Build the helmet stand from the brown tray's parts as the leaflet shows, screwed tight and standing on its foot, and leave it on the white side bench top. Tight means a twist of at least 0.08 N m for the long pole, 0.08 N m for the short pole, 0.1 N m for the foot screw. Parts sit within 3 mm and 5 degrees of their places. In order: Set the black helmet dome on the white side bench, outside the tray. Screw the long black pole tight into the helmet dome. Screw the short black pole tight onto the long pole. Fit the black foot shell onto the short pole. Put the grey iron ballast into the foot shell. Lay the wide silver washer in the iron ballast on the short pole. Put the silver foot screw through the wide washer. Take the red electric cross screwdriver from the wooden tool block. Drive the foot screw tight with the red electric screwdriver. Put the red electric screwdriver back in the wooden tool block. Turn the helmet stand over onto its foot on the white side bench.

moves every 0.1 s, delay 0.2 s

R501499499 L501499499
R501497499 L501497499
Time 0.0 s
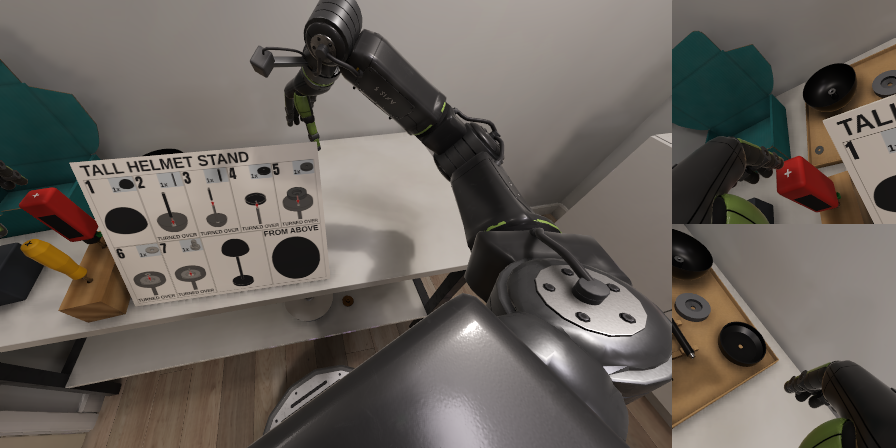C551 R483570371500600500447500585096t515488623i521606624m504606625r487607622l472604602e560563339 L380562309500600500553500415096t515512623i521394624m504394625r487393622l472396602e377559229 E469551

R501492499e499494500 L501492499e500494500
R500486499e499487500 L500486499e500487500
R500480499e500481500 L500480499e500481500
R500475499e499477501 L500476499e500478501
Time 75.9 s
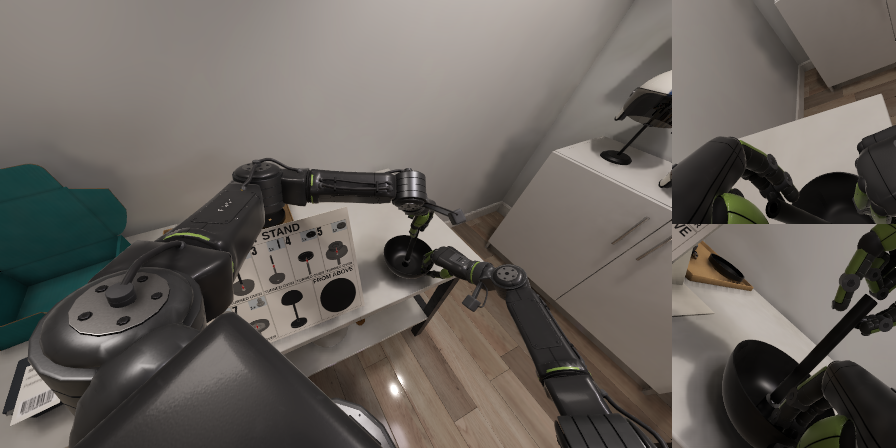C547 R569655349477593529443463573000t514538624i524550624m506553626r490543556l478541551e586604246 L557624362501600500445500417022t515471624i523435626m506435626r490458563l479461557e464573341 E537546

L500499500500442501500r500501501e554505484
L500499500500442501500r500501501
L499499499500443501500e555495478
L498500498499446501500t500496501i500506500m500506500r500501501e551483479
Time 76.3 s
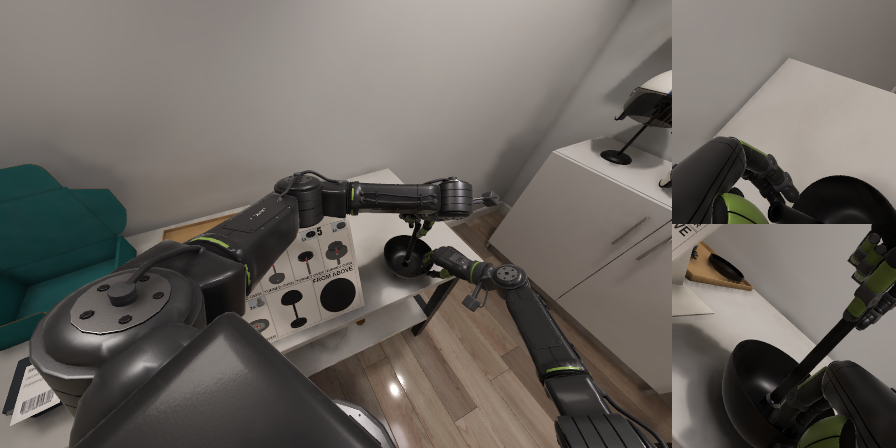C547 R569655349477593529443463573000t514538624i524550624m506553626r490543556l478541551e586604246 L557624363502600500525500403022t515471624i523435626m506435626r490459565l478461559e483577336 E537546

L498498499500453501500e546480479
L499497500500460501500t500496500i500506499m500506499
L498498499500468500500i500502499m500501499
L498498498500482500500t501494498i500502499m500502499r500500499
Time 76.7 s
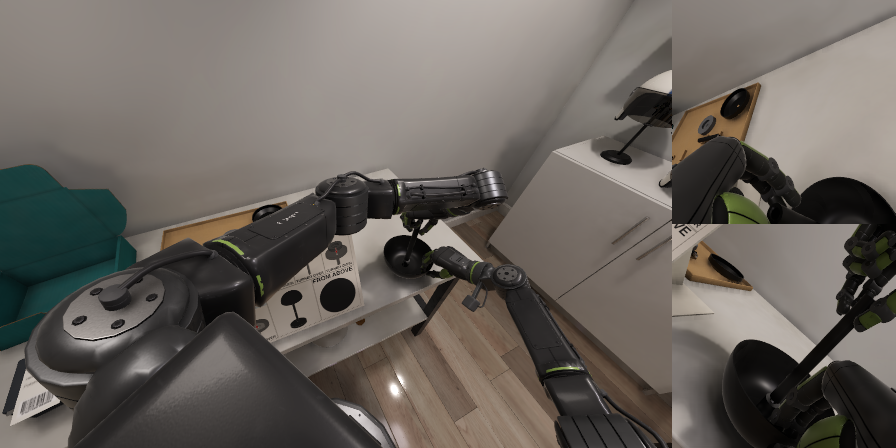C547 R569655349477593530443463573000t514538624i524550624m506553626r490543556l478541551e586604246 L557624363500600500584500446014t514469625i524440626m506440626r490460566l478461559e503572328 E537546

L498498499500494500500t502489497i499504499m500504498r500500497l501499498
Lt502486495i499506498m500506497e504495498
Lt502487496r500500497l501499497
Lm499507497r500500497
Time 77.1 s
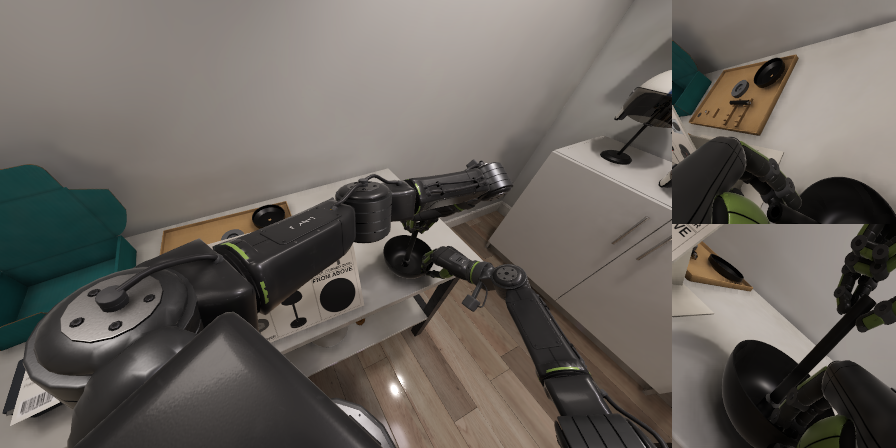C547 R569655349477593530443463573000t514538624i524550624m506553626r490543556l478541551e586604246 L557624363500600500594500467009t515466624i523443625m506441625r490460564l479460558e512570322 E537546

Ll500500498
L499498499500504500500m499506498r500500497l500500498
L499499498500518500500m500506498l500500498
L498499498500531500500t501487496r500499497l500499498
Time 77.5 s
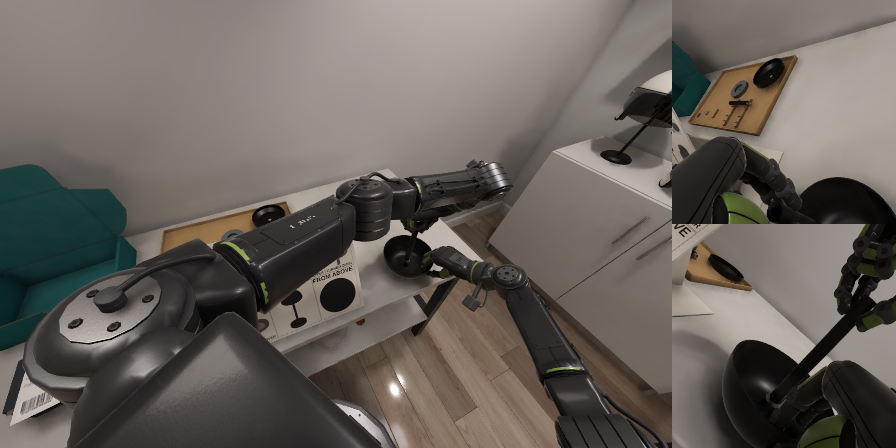C547 R569655349477593530443463573000t514538624i524551624m506553626r490543556l478541551e586604246 L557624363500600500594500466008t515466624i523444624m506442624r491460561l479460555e512569322 E537546

L497499498500538500500
L498499498500545500500i499505499l500499498e462499524
L499500498500552500500r499499499
L499500497500556500500
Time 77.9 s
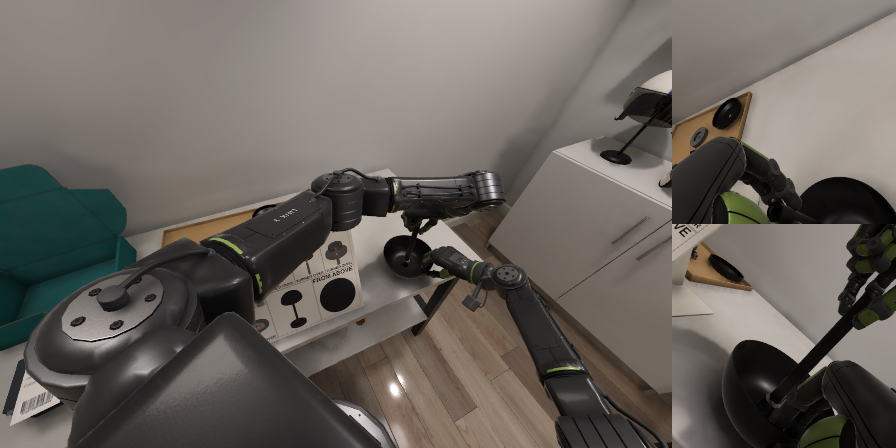C547 R569655349477593529443463573000t514538624i524551624m506553626r490543556l478541551e586604246 L557624363500600500569500428008t516466624i523444624m506442625r491459557l479459553e501571330 E537546

L499500497500557500500e452493519
L499500497500557500500t499488496i499504498m500505498r500499499
L498500497499557500500t498489496e453490512
L498500497499556500500t498489497r500499499
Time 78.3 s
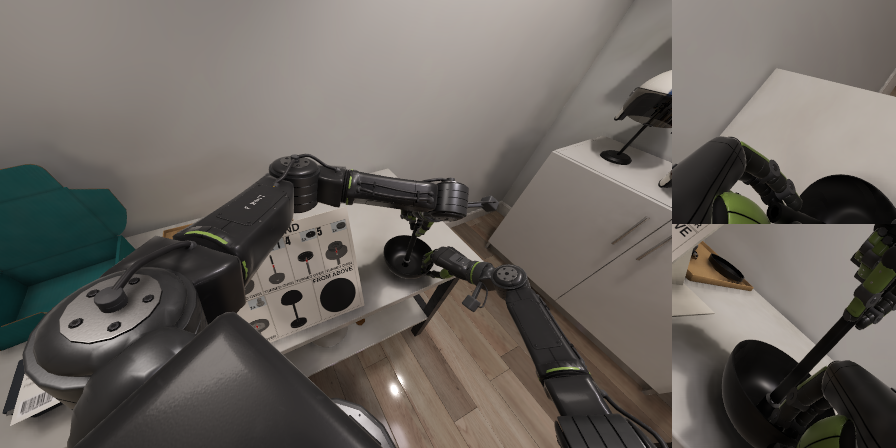C547 R569655349477593529443463573000t514538624i524551624m506553626r490543556l478541551e586604246 L557624362500600500494500400008t516466624i523444625m506442625r490458557l478459551e481569339 E537546

L498500498500554499500
L499500499500547499500t499488496e476491502
L499500499500540499500
L499500500499537500500
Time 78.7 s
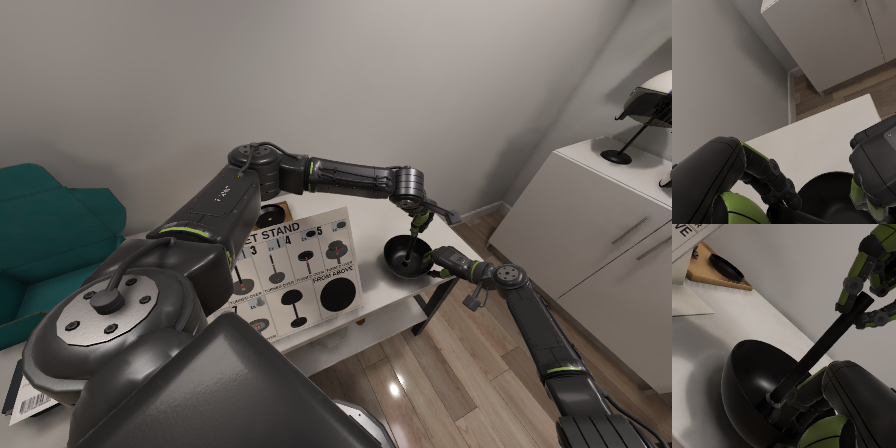C547 R569654349477593529443463573000t514538624i524550624m506553626r490543556l478541551e587604245 L557624362500600500424500435008t515466624i523444624m506442625r490457556l478459551e464565343 E537546

L500500500499536500500t498489497
L499500500500535499500
L500500500500534499500
L500500500500538500500e521519496
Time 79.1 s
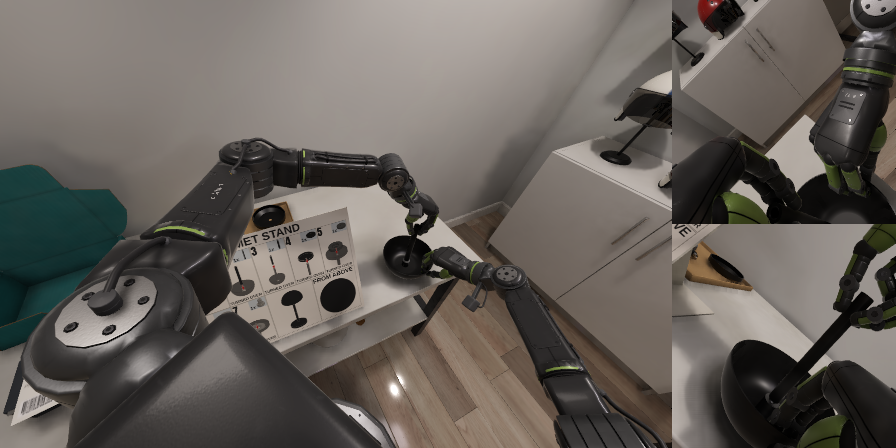C547 R569655349477593529443463573000t514538624i524550624m506553626r490543556l478541551e586604246 L557625362499600500401499485008t515465624i523444625m506441625r490457556l478459551e460563343 E537546

L500499500500542500500t498491497m500505498e532525493
L500500499500544500500i500504499
L499500499500542500500t498492497i500503499
L499499500501539500500
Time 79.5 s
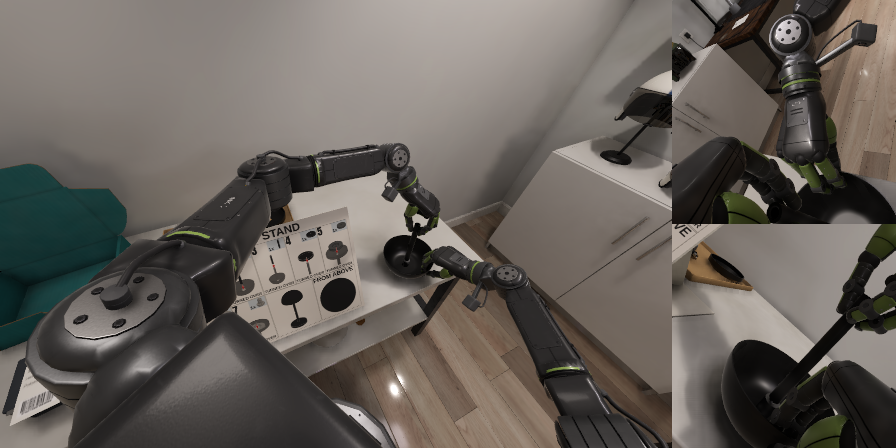C547 R569655349477593529443463573000t514538624i524550624m506553626r490543556l478541551e586604246 L557624362500600500409500541008t515465624i523444625m506441625r490457556l478459551e467570342 E537546

L499499500501534500500t499495498i499502499m500504498
L500499499501520501500t500498500i500501500m500501500
Rt502511496m500494497 L499499498501507501500t500501500i500499500m500499500
Lt500503500i500496500m500497500
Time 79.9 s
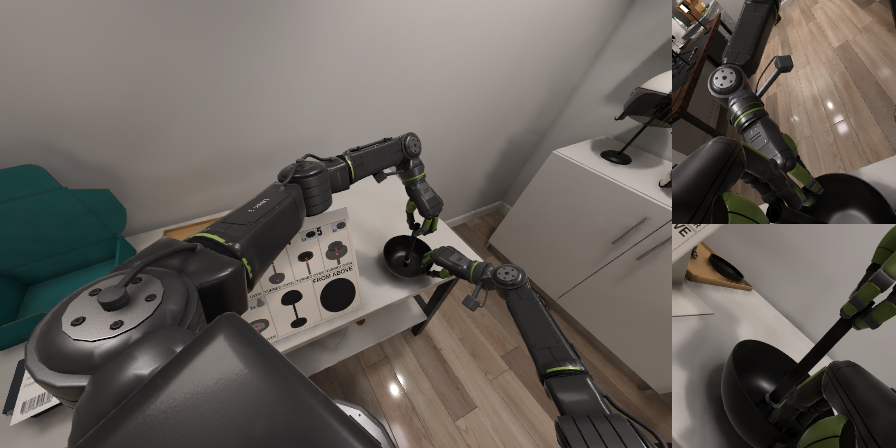C547 R569655349477593529443463573000t514538624i524550624m506553626r490543556l478541551e586604246 L556624362501600499442501581009t514466624i524444624m507441625r490457556l478459551e487570337 E537546

L498499499500497500500t500505500i500494500m500495500r500500501
L500499498500484500500t500505500i500493500m500494500r500502503l500501504
L500499497500470500500m500495500r500502506l500501503
L499499497500464500500i500497501m500499500r500501504l500502505
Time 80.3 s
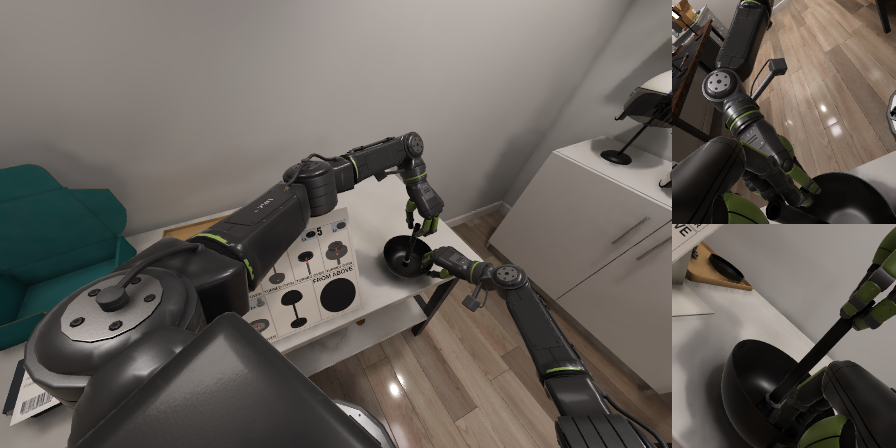C547 R569655349477593529443463573000t514538624i524550624m506552626r490543556l478541551e586604245 L556625362500600500440500580018t514470624i524439625m507436625r490458557l478459551e489569336 E537546

L500498497500460499500t501500500l501501504
L501498497500457499500r500500502l501501504e461499506
L500499497500458499500
L501498497500461499500r500500502
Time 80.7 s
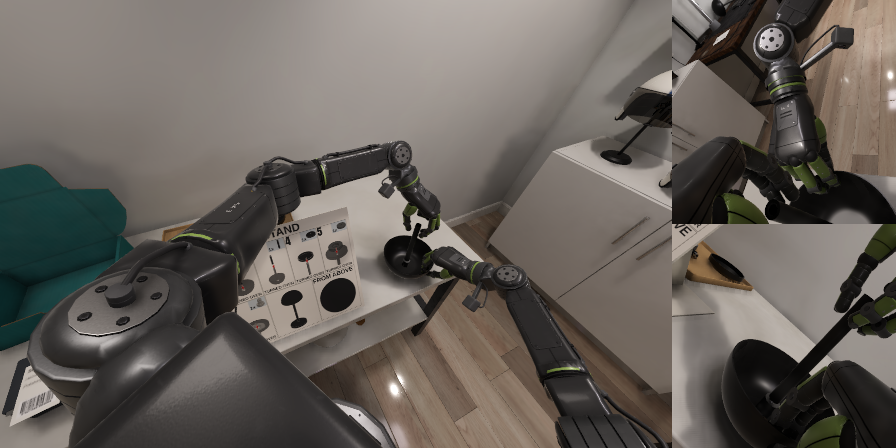C547 R569655349477593529443463573000t514538624i523550624m506552626r490543556l478541551e586604245 L557625362499600500407499537023t515472624i524434626m507434625r490459561l479461557e471573340 E537546

L501498497499462499500r500500502l500500501
L501498497499462499500r500500502e494500500
L501499498499461500500r500500502
L501499498500461500500
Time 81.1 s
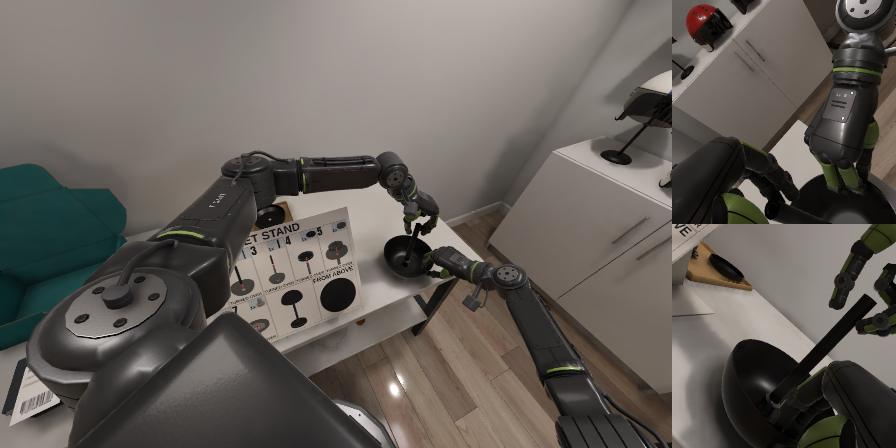C547 R569655349477593529443463573000t514538624i523550624m506552626r490543556l478541551e586604245 L557624362500600500402500479023t515472624i524434626m507434625r490460564l479461559e460570342 E537546

L501499499500457500500
L502499499500450500500
L502499500500445501500e540507495
L501499500500443501500
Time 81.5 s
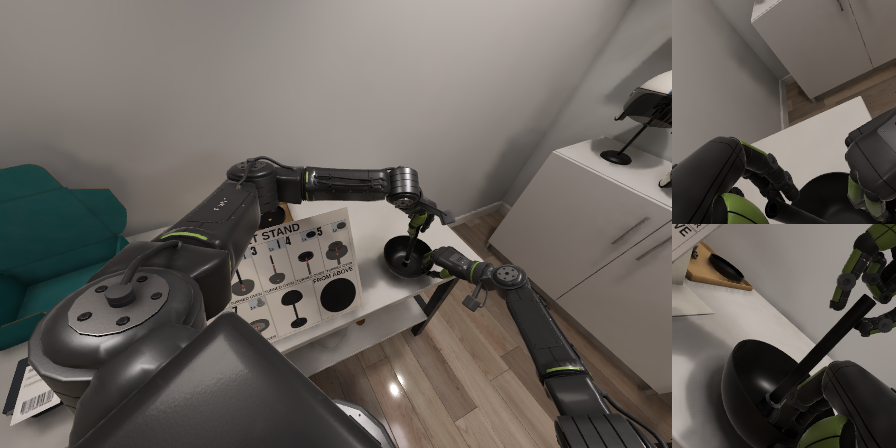C547 R569655349477593529443463573000t514538624i523550624m506552626r490543556l478541551e586604246 L557625362501600500432500427023t515472624i524434626m507434625r490460566l479461560e462572341 E537546

L500498501500442501500
L500498500500442501500
L500498500500442501500e556502479
L499500499500443501500e555492478
